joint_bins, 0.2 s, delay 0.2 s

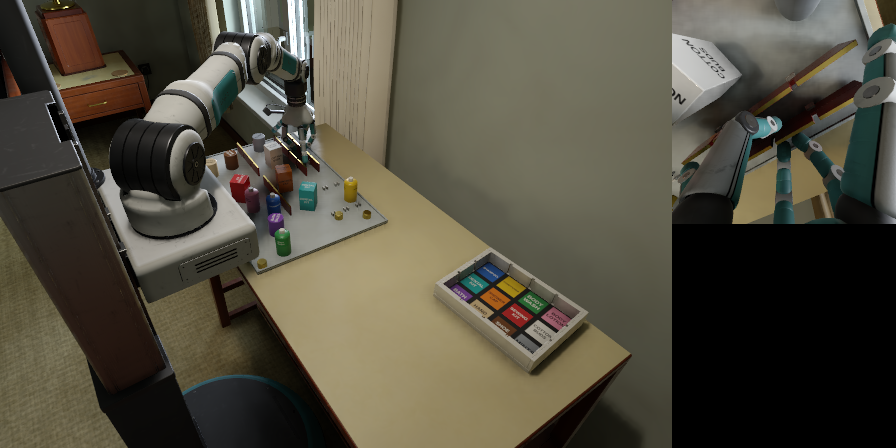R joints -44 78 42 0 60 46, 584 505 39, 0 0 -100, 100 -5 0, 20, tips 0 -18 147, 113 -37 129, 11 15 146, -11 15 146, -113 -37 129. Torso joints 773. Base. Camera -44 -661 799, 43 64 -64, 83 -55 0

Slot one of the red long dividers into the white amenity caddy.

128 126 131 128 126 128 33 128 128 128 128 128 128 128 128 128 128 128 128 128 128 128 128 128 128 128
